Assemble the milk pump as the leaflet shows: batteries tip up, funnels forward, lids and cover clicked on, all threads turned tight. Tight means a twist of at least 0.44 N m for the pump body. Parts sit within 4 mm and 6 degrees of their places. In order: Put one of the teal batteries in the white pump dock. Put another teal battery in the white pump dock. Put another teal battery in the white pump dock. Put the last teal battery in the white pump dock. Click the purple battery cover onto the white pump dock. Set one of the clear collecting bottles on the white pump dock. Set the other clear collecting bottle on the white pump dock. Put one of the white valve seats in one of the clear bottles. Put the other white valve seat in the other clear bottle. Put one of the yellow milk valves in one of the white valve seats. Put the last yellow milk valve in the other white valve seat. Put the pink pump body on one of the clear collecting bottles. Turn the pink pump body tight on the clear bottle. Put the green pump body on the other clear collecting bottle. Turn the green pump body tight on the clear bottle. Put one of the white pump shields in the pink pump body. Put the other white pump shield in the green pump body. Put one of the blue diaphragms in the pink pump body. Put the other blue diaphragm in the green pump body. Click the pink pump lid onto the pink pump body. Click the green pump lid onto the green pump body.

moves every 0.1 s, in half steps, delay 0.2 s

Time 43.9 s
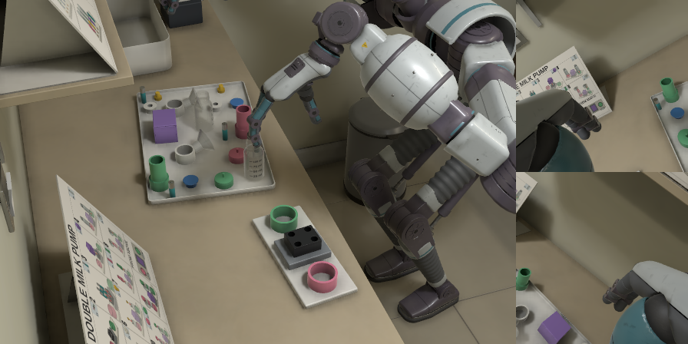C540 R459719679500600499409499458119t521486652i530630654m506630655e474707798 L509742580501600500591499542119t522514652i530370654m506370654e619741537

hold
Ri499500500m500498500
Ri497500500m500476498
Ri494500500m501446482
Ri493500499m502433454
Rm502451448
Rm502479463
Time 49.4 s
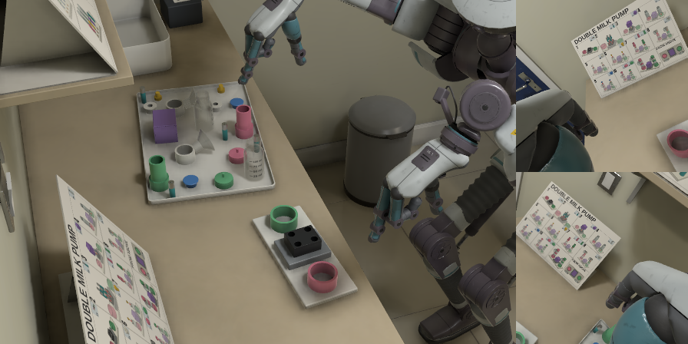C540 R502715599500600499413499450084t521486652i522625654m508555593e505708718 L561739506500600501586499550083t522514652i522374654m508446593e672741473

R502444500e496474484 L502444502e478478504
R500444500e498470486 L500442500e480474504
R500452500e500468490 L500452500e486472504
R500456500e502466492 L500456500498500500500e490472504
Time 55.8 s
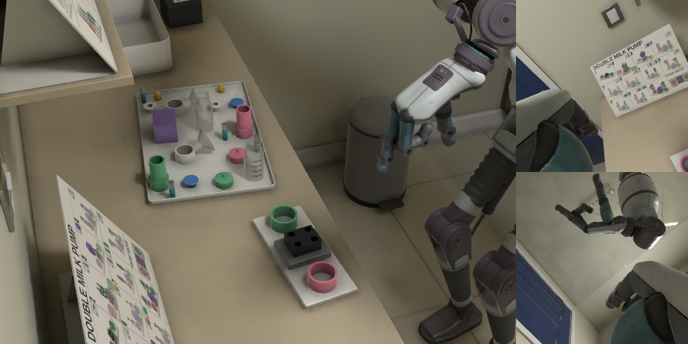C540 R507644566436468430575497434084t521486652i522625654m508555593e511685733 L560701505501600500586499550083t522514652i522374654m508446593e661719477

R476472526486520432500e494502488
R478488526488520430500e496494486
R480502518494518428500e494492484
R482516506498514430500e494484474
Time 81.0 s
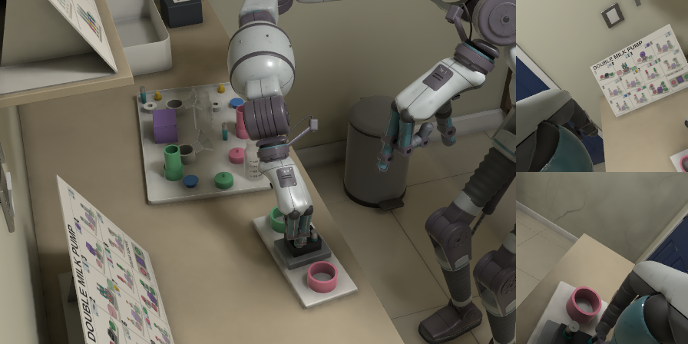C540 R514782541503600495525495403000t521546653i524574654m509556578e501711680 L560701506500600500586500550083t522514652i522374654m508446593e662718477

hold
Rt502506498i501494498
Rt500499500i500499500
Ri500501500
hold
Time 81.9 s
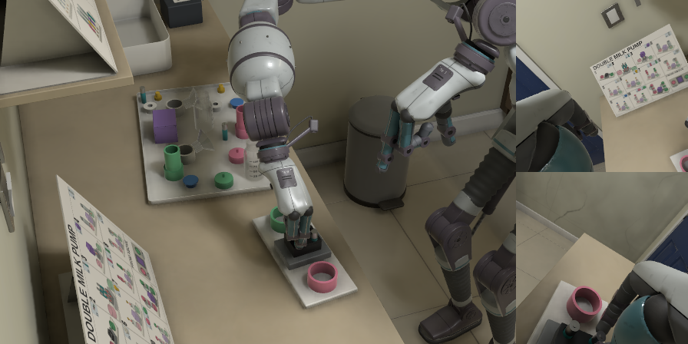C540 R514783541503600495525495403002t521543652i524576655m509556578e501711680 L560701506500600500586500550083t522514652i522374654m508446593e662718477

Rt500496500m500500502
Rt500497500m500499507
R500486502t500497500e498486500
R498464502i499500500e498474504
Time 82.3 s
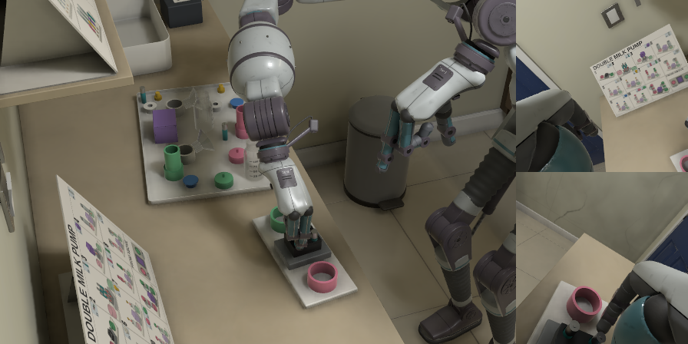C540 R514783541503600495525495403007t521540653i524578655m509556579e501711680 L560701506500600500586500550083t522514652i522374654m508446593e662718477

R490448522m500498506
R478446556502502500500
R468458584502504500500m500499505e500478586
R464470596502504500500e504482596
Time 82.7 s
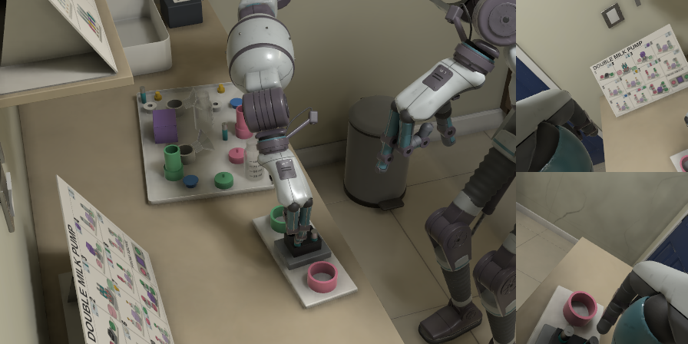C540 R512775544503600496525495403008t521538653i523579655m509554588e501706686 L561701505500600500586500550083t522514652i522374654m508446593e662719477

R462482598502504500500m500501502e508490596
R462488596502504500500m500501502e512494596
R462490596502506500500e514496590
R462490598e518496588
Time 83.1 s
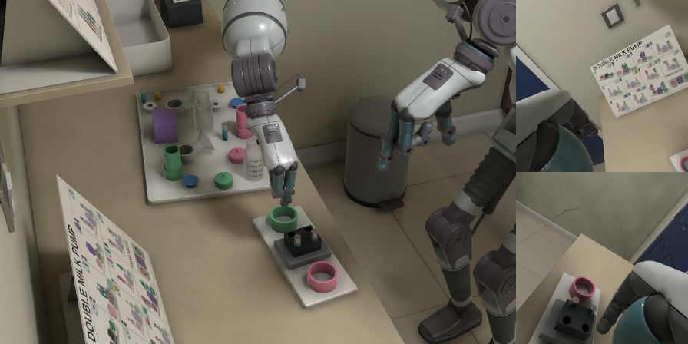C540 R504769565502600496522496403008t521538653i523579655m509554591e503703707 L560701506500600500586500550083t522514652i522374654m508446593e662718477

R462490600502504498500e522498586
R460486598502504500500e526496584
R464492598504504500500e528500580
R462490596502504500500e530500576
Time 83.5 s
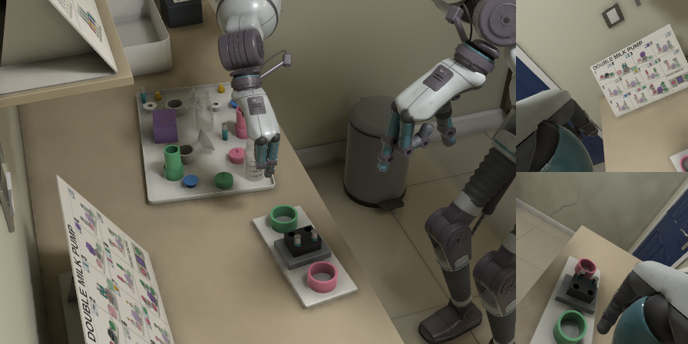C540 R496766586502600496518496402008t521538653i523579655m509554593e507703727 L560701505500600500586500550083t522514652i522374654m508446593e662719477

R462492598502504500500e534500578
R462490598502506500500e536500574
R462488598504506500500e536500566
R462490598504504500500e538500564
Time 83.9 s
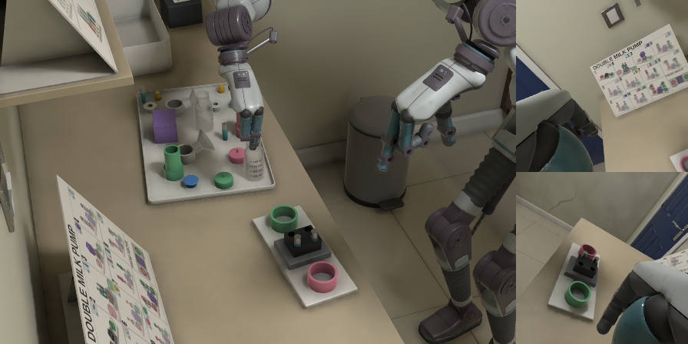C540 R488764608501600497515497401008t521538653i523579655m509554593e515703744 L560701505500600500586500550083t522514652i522374654m508446593e661719477

R462490596502504500500e538498560
R462494598502504500500e540502560
R462494596502504500500e540502556
R462494592502504502500e536500546
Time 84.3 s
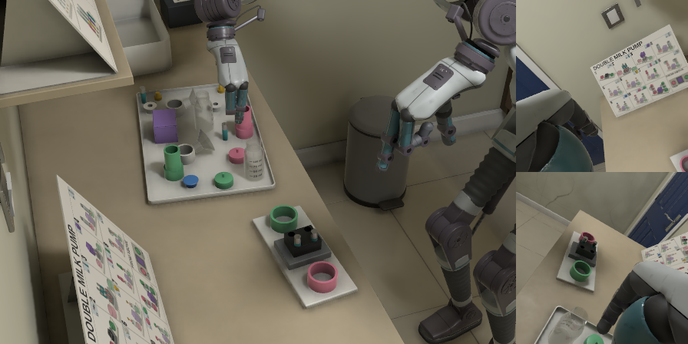C540 R480762629501600499511499401008t521538653i523579655m509554593e524703758 L561701506500600500586500550083t522514652i522374654m508446593e662719477

R470506574
R482520550502502500500
R490524526
hold
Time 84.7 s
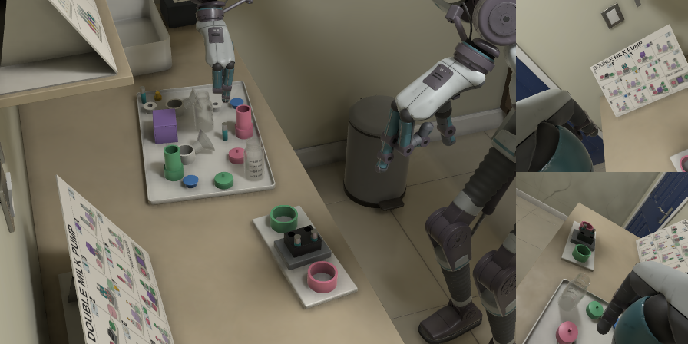C540 R472762647500600499509499400008t521538653i523579655m509554593e531704767 L561701506500600500586500550083t522514652i522374654m508446593e662719477

hold
hold
hold
hold
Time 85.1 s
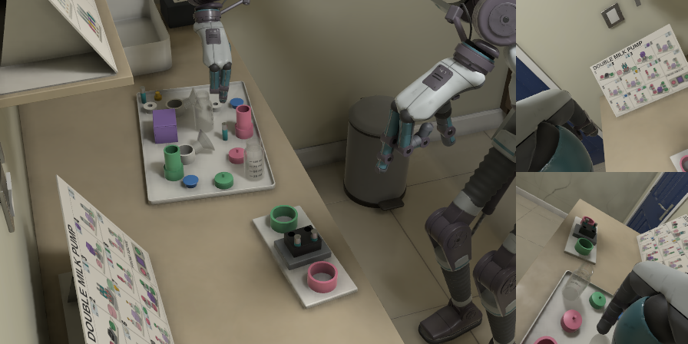C540 R471765649500600500509500400008t521538653i523579655m509554593e531704767 L560701505500600500586499550083t522514652i522374654m508446593e661719477

R500520500t500497500i499503500
R500542500
R500562502i500503500
R500572502
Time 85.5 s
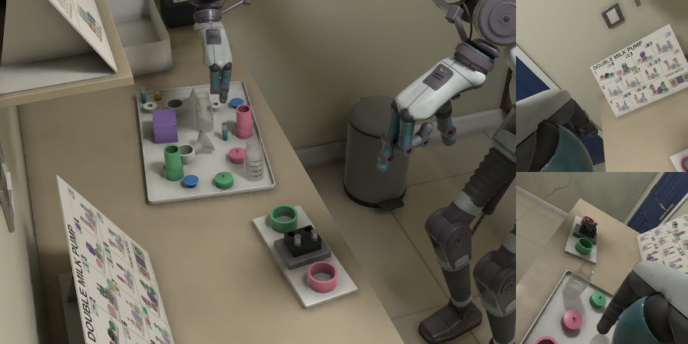C540 R472768650500600500509500400010t521536653i523580655m509554593e531705767 L561701506500600500586500550083t522514652i522374654m508446593e661719477

R500578502e494512492
R500574500
R500554500
R500532502
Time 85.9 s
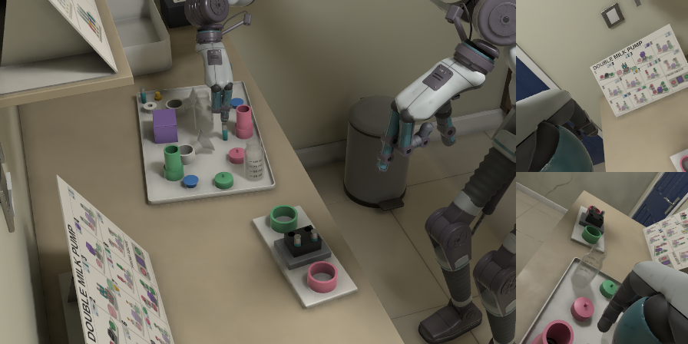C540 R471783650500600500509500400013t521535653i523582655m509554593e530708765 L560701506500600500586500550083t522514652i522374654m508446593e662718477

R500512500
hold
hold
hold
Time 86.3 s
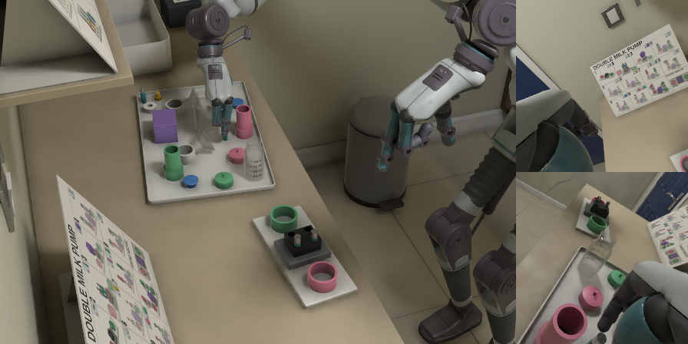C540 R471790650500600500509500400013t521535653i523582655m509554593e529710765 L560701506500600500586500550083t522514652i522374654m508446593e662718477

Rt501502500i500497500
Rt500504500i500496500
Ri500496500
Ri500496500
Rt500502500i500496500
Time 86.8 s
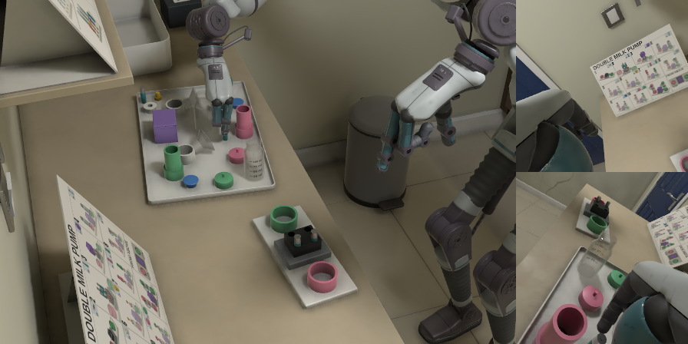C540 R471789650500600500509500400008t521538653i523579655m509554593e529710765 L560701506500600500586500550083t522514652i522374654m508446593e662718477

Rt500502500i500496500
Rt500503500i500495500
Ri500495500
Rt500503501
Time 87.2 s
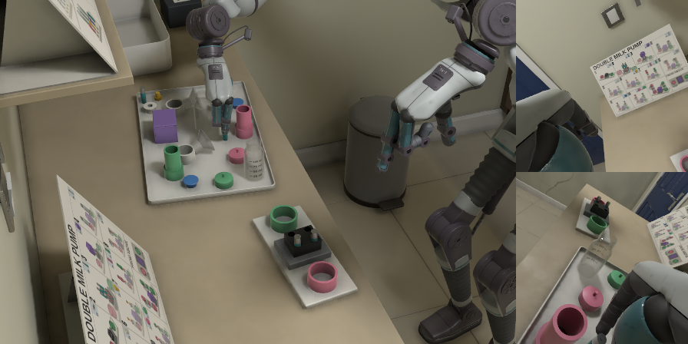C540 R472789650500600500509500400003t521540653i524574655m509554593e529710765 L560701506500600500586500550083t522514652i522374654m508446593e662718477

Rt500501500i500497499
Rt501507498i501493497m500500497
Rt501512496i502488496m500499496
R500486500t502513496i502488496
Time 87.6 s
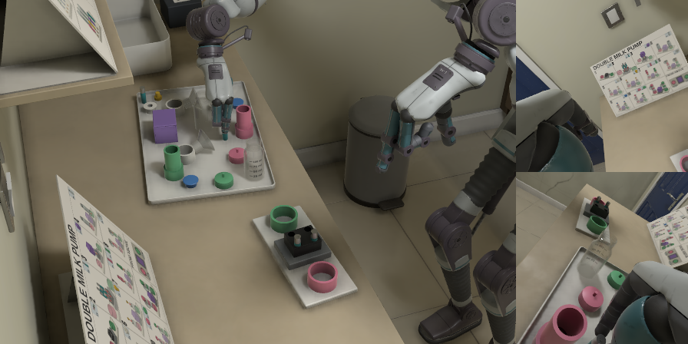C540 R472789650500600500509500400002t521541653i524571655m509554592e529710765 L561701506500600500586500550083t522514652i522374654m508446593e662718477

R500462500t502513496i502487496m500500496
R500432498500502500500m500500496
R502406496m500500496
R508396484500506500500m500500496e504472506
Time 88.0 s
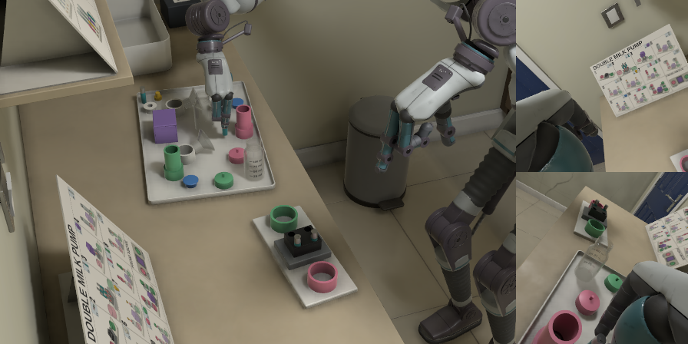C540 R471782649500600500508500400000t521542653i524571655m509554587e530708766 L560701506501600500586499550083t522514652i522374654m508446593e662718477

R518400462500510500500e496470496
R528418440502518500500m500500496e486476484
R538436422502524500500e480480476
R544456410500528500500m500501497e476482470
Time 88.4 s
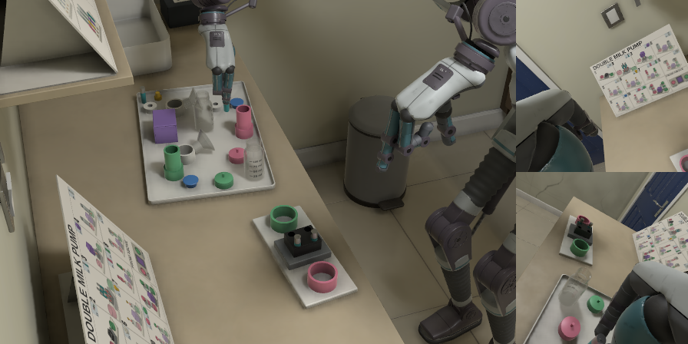C540 R475761642500600500500500400000t521542653i524571655m509554582e529703765 L561701506500600500586500550083t522514652i522374654m508446593e662718477

R546468404498528500500e470478460
R550482404500530500500
R550486402500532500500
R550486400498532500500
